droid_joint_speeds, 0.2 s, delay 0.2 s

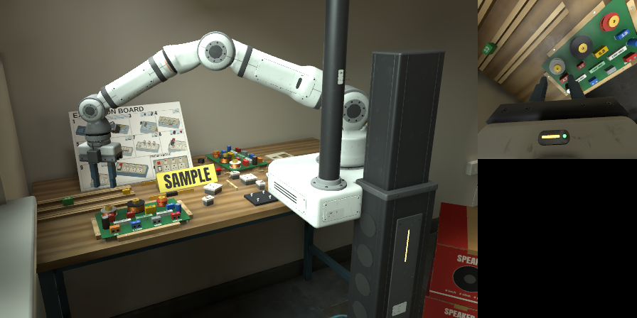R joints -70 60 58 0 62 103, 306 664 119, 0 -1 -100, -55 -84 0, 41. Torso joints 572. Base. Camera -860 716 544, 88 -36 -31, -39 -92 -2

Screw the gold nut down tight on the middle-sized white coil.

[0.00, -0.05, -0.05, 0.00, 0.11, 0.00, 0.37, 0.000, 0.000, 0.000, 0.00]
